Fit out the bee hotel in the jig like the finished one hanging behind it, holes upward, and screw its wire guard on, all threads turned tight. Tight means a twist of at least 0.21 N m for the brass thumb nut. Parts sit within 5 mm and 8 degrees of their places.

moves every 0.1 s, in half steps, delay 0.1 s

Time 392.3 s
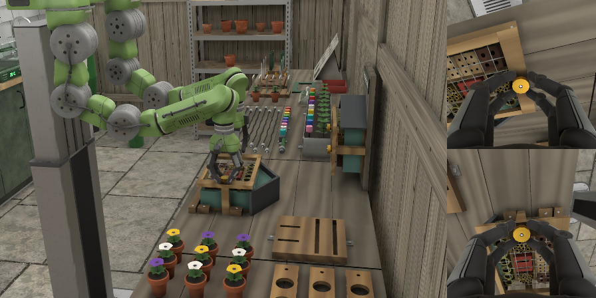C520 R496660613500600500400500503017t518484647i518517647m482517647r482484647e420611612 L506659672500600500521500598018t518517647i518483647m482484646r482517647e435616699

R498498500500390500500 L498498500498390500500
R498498500500390500500 L498498500500390500500
R496500501500390500500 L498500500500388500500
R498498500500390500500 L498500500500388500500
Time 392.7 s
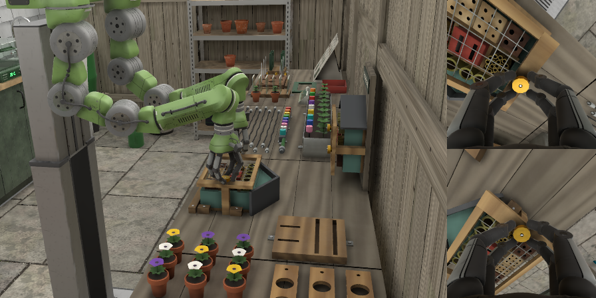C520 R496660613500600500437500423017t518484647i518517647m482517647r482484647e419608612 L506659672500600500435500576018t518517647i518483647m482484646r482517647e436618698

R498498500500390500500 L498498500500390500500
R498498500500388500500 L498498500500390500500
R498498500500388500500 L498498500500390500500
R498500500500390500500 L498498500500390500500
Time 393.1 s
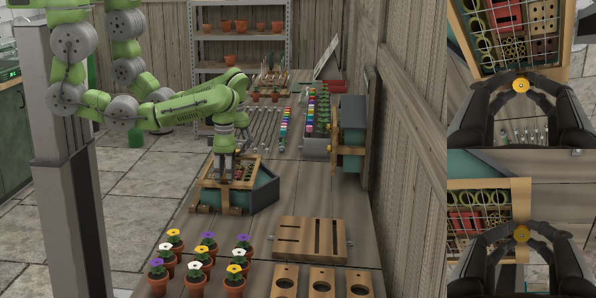C520 R496659613500600500515500401017t518484647i518517647m482517647r482484647e419604612 L506659672500600500400500504018t518517647i518483647m482484646r482517647e437621698

R498500498500398500500 L498500500500398500500
R498498500502434500500 L498498500500436500500
R498498500 L498498500500476498500
hold
